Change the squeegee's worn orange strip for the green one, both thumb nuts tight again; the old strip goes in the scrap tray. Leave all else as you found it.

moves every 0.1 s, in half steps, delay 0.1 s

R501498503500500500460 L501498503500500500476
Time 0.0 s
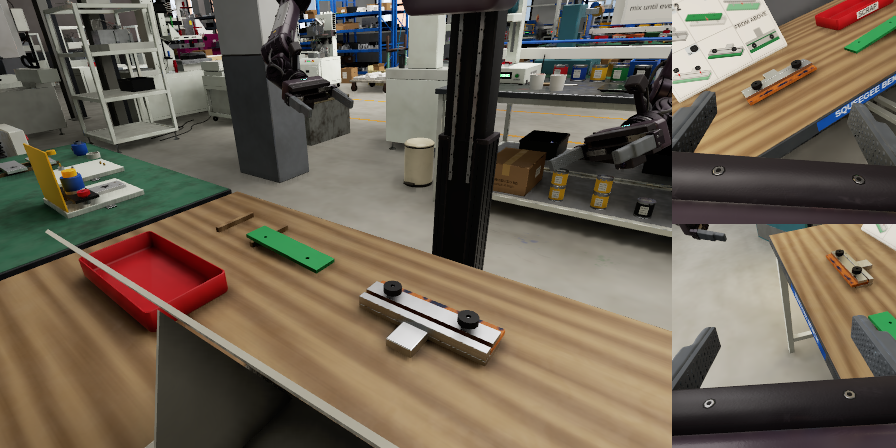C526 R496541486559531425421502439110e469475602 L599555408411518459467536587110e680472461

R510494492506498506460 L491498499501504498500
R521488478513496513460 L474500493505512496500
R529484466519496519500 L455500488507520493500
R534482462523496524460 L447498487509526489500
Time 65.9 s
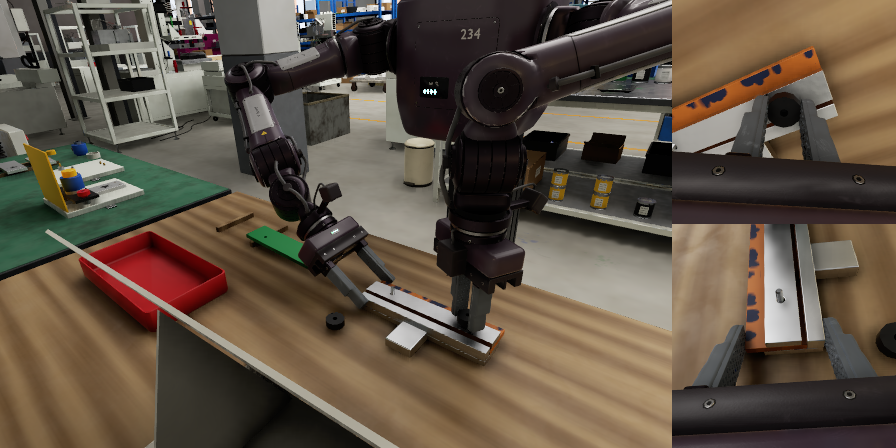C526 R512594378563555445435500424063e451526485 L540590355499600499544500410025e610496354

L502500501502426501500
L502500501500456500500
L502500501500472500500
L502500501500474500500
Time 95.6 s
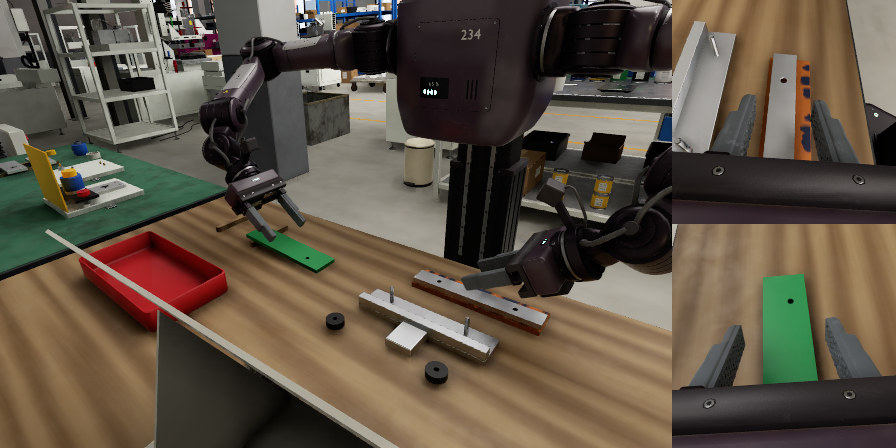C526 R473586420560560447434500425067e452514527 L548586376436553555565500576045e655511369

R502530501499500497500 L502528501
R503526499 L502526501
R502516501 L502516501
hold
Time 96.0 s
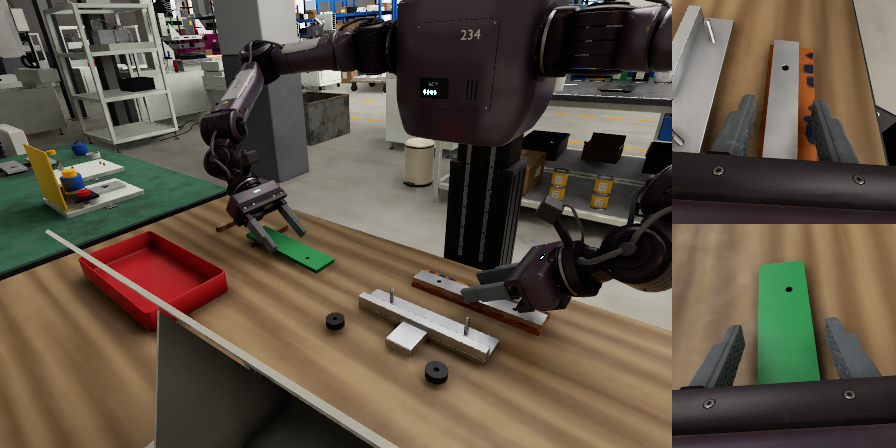C526 R473592420561559447434501424067e452516525 L548592375436553556565500576045e652511367

R502498501
hold
hold
hold
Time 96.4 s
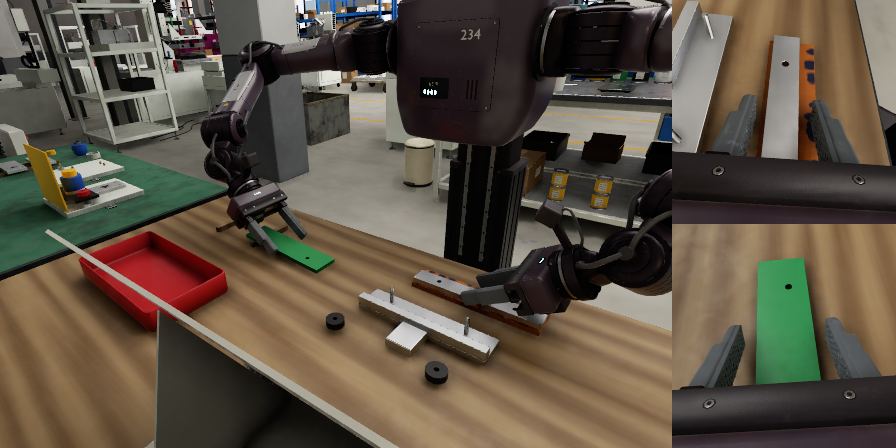C526 R473593420561559447434500425067e452516524 L548592375436553555565500576045e652511367

hold
R503498499
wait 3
R501500503500498500467 L502500501500500500467
R498502503
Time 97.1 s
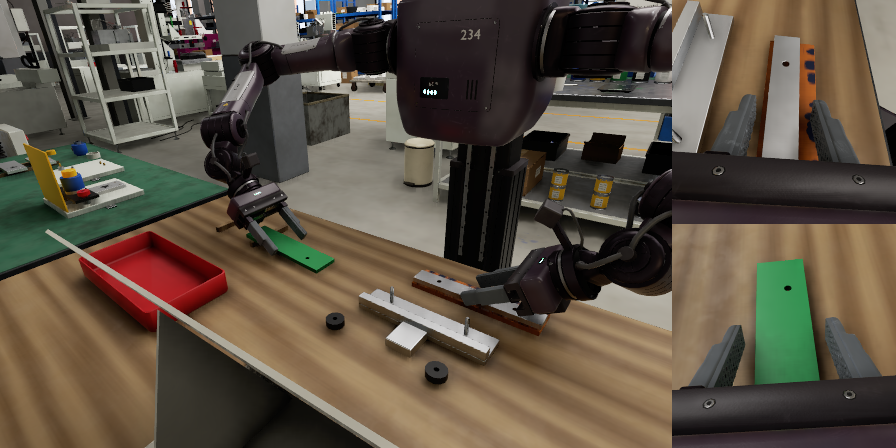C526 R473593420561559447434500425067e452516524 L548592375436553555565500576045e652511367

R499500502499500502500 L501502503
L501500503
hold
hold
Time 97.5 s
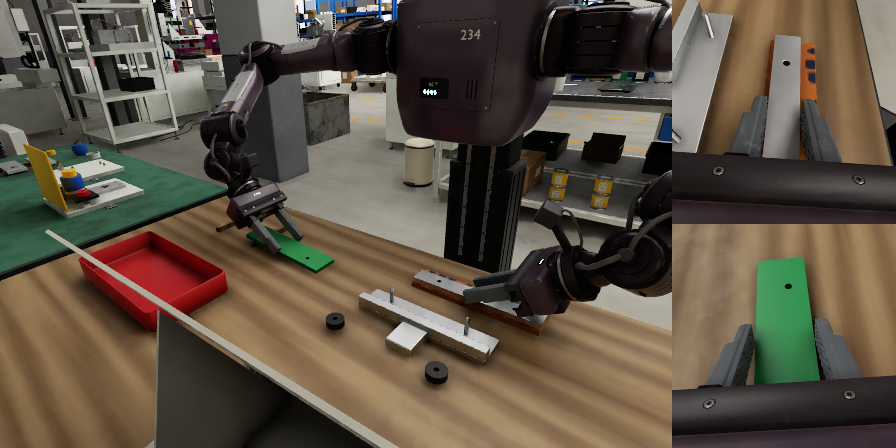C526 R473593420561559447435500424050e452516524 L548593375436553555565500576027e652511367

hold
R501474503 L499474497
R503450499 L495450490
R518440490 L482450465
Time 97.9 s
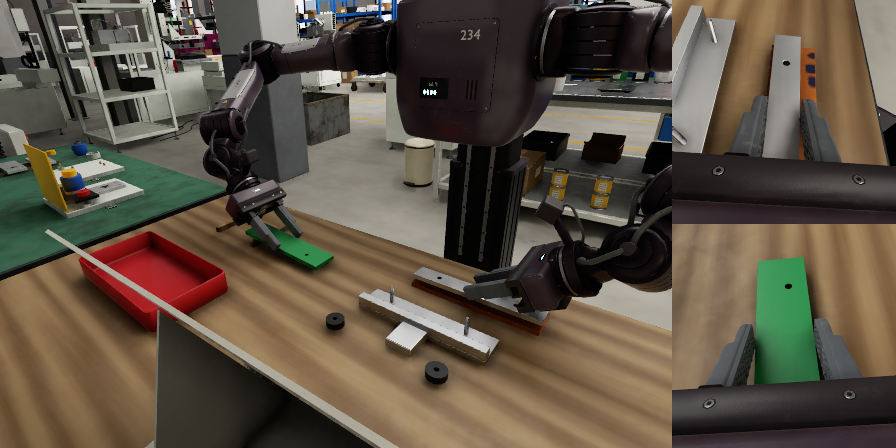C526 R473589420561559447435500424049e452516525 L547589374436553555565500576027e653511367

R537446476 L469464434
R556464458499500497500 L458478413
R572484444498500496500 L455486407
R580494440 L454490409
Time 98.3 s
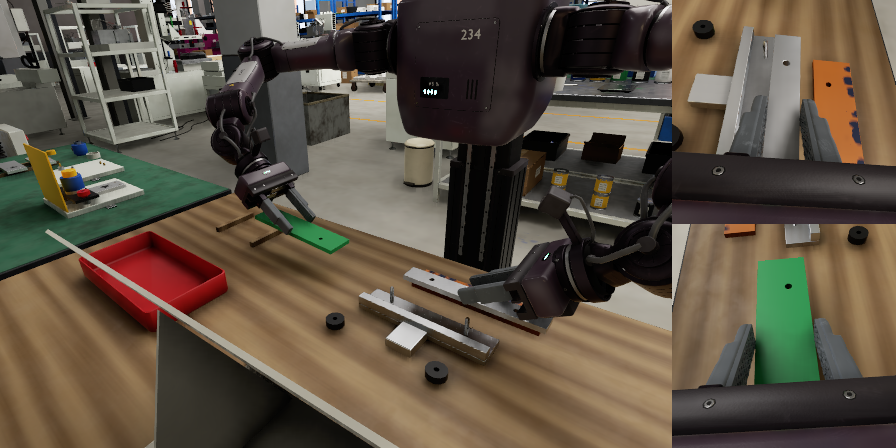C526 R483580413562558447435500424049e451514524 L540582359436553556565499576027e646509363

R583492442497500498500 L457490412
R584494444e489510436 L462488423499500502500
R582496443497500498500 L471490438
R580498442497502498500 L484494466
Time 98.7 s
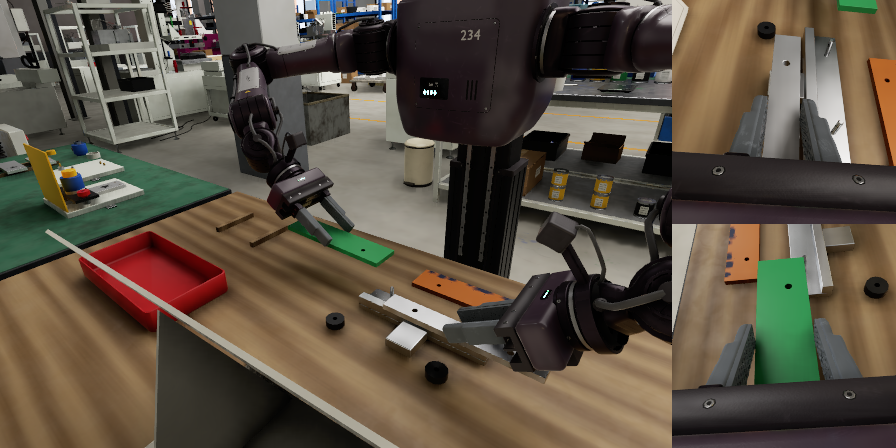C526 R501579399563557447435500424049e449517512 L530580340436552556566500575027e630508356

R580500442497502498500
R582500443
R580502442497500498500
R579506441
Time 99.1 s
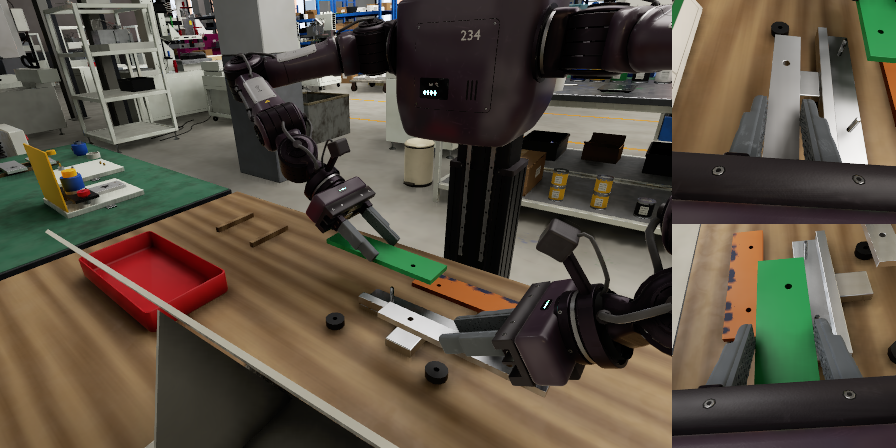C526 R519580385563555445435500424049e449522495 L529580338436552556565500576027e626508355

R575508443
R563508455498502499500
R547506468
R524502485498500499500
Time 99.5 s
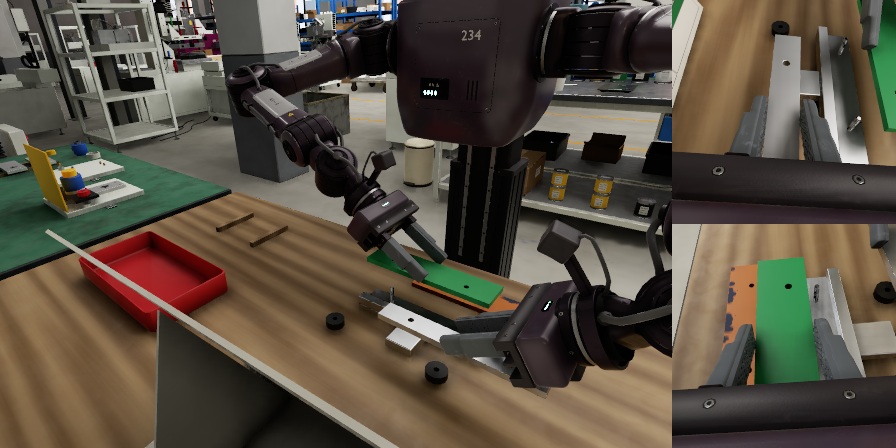C526 R534582373564554445434500425049e453527478 L529580337436552556565500576027e626508355

R506500499498500499500
hold
hold
hold
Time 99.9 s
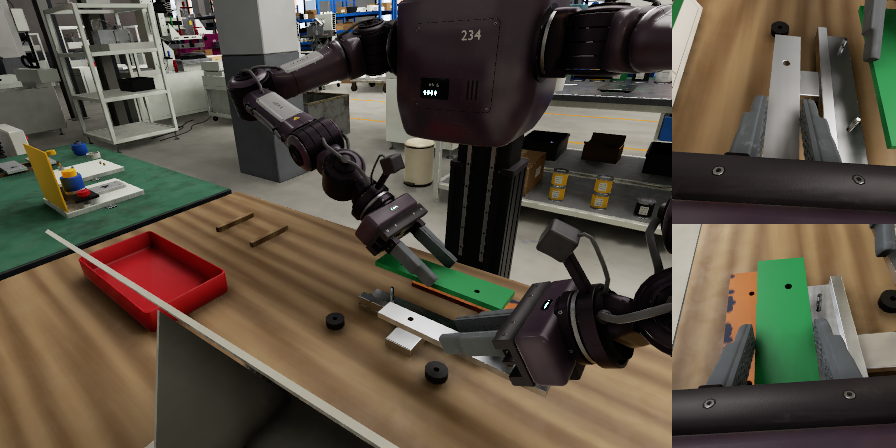C526 R536582372564553444434500425049e455529476 L529580338436552556565500576027e627508355

hold
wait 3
R489500488e503492488
R480502473
R477504469
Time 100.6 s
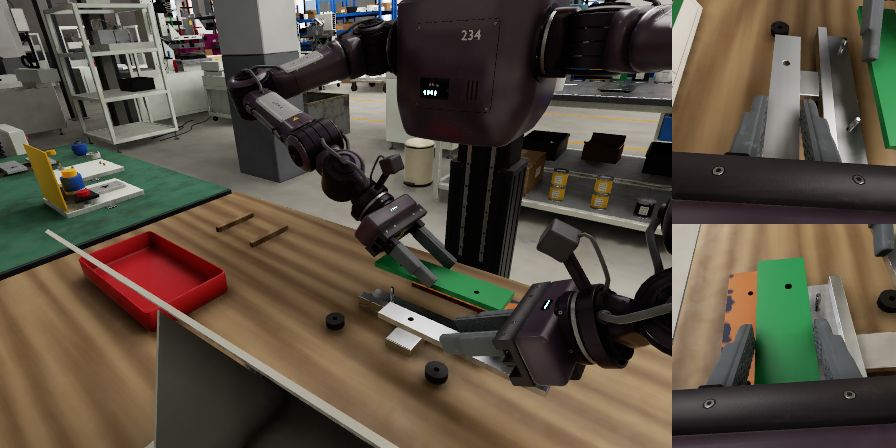C526 R535582371564553444434500425049e455528475 L529580338436552556565500576027e626508355

R483506475
R489510488
R496512500
R500512504
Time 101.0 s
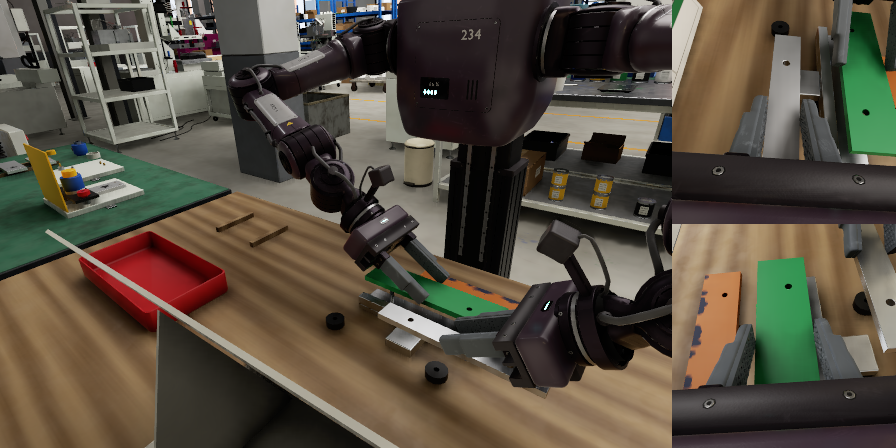C526 R531584365564553444434500425049e456528471 L529580337436552556565500576027e626508355

R501510503
R501508503
hold
hold
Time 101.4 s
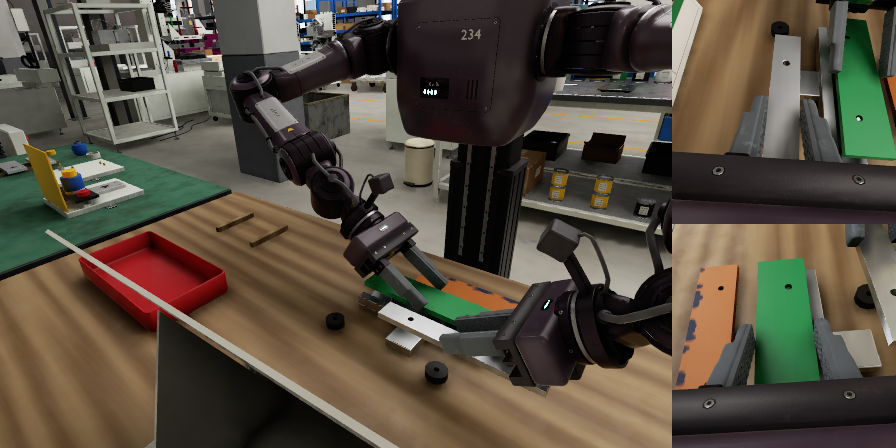C526 R531587365564553444434500425049e457529471 L529580337436552556565500576027e626508355

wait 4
R500496504
hold
hold
hold
R501508503
R501518503500500500514
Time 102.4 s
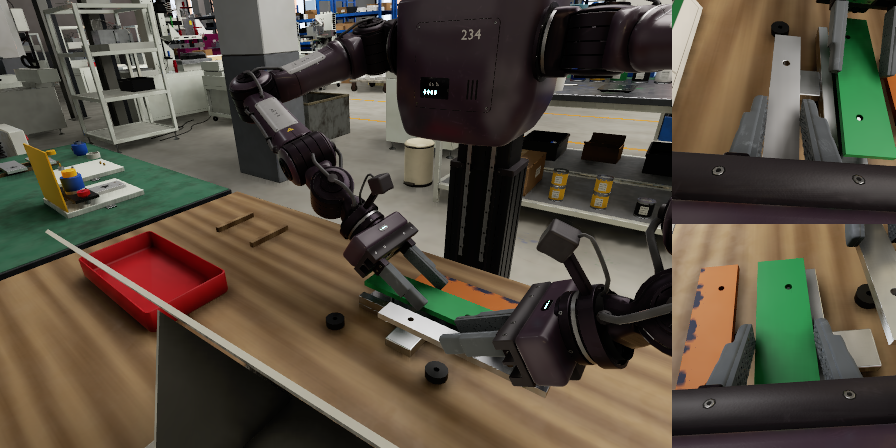C526 R531587365564553444434500425049e456529471 L529580337436552556565500576027e626508355

hold
R500502504
hold
hold
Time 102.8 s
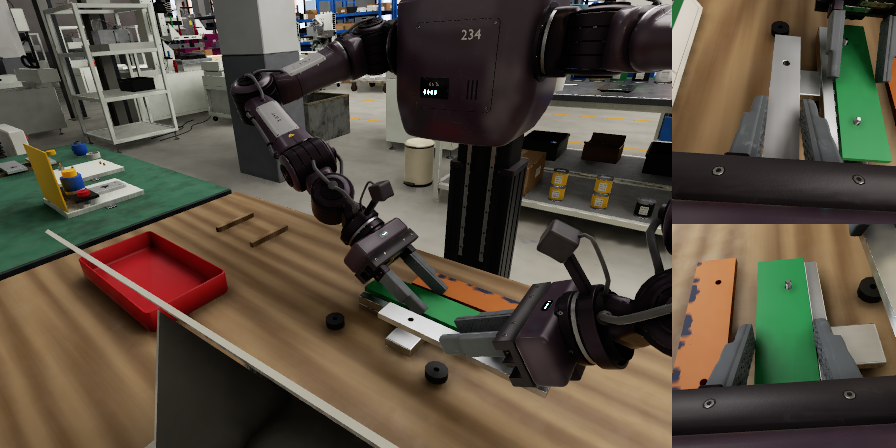C526 R531590365564553444434500425049e457530471 L529580337436552556565500576027e626508355

R501498503
hold
hold
hold
R496476502501500503481
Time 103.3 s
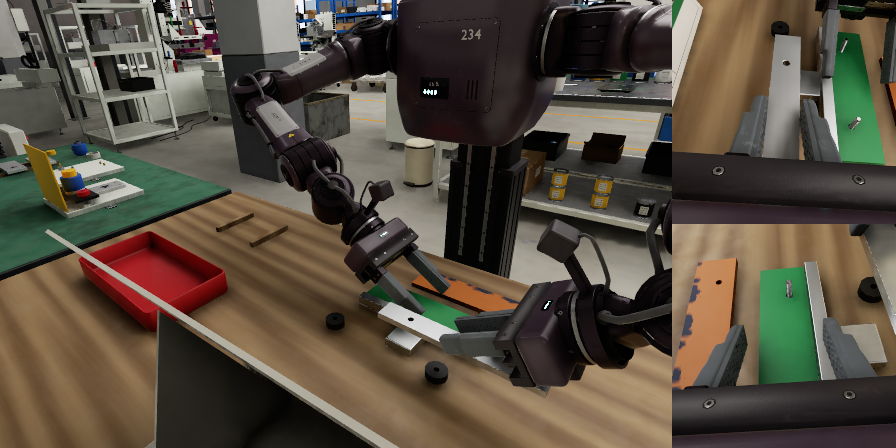C526 R531589365564553444434500425063e457530471 L529580337436552556565500576027e626508355

R491456503504500505500
R480458501511500512500
R467472500517500521500
R460484500521498526500
